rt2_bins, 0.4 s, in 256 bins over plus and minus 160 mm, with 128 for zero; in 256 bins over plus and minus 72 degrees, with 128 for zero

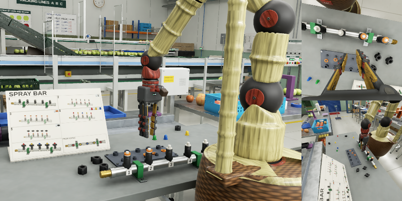R 418 171 999, -1 1 -100, -20 98 1, 32. Base. Camera -601 763 1337, 85 -50 -18, -50 -87 4

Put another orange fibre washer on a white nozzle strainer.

0 176 105 92 128 128 128 194 128 128 128
